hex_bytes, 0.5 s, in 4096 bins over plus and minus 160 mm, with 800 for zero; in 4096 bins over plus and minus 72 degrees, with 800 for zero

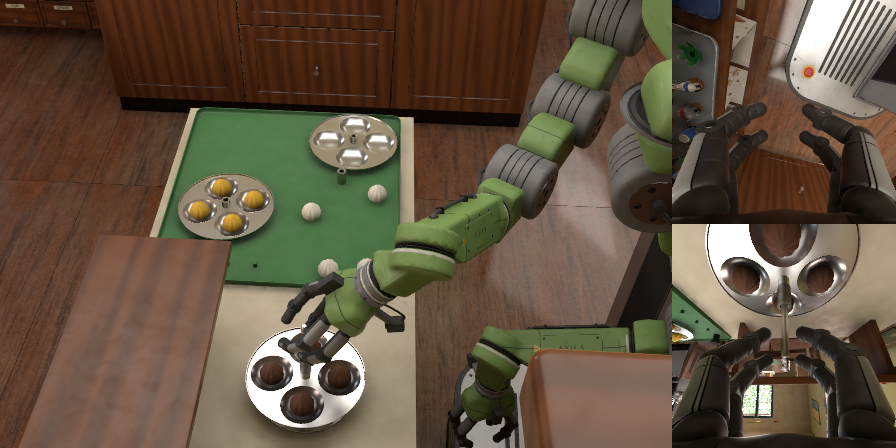R -51 925 700, -67 74 4, -6 0 -100, 27, tips 18 -21 146, 18 21 147, -18 21 147, -18 -21 147. L 279 1329 782, 0 100 0, 97 0 22, 39, tips 18 27 147, 18 -27 147, -18 -27 147, -18 27 147. Base. Camera 1889, 0 71 71, 100 -1 0

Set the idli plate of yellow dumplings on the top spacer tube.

52360754B80680E808CC0800800800800800800800800800800800800800800800800800800B04800800800800800800800800800800800800800800800
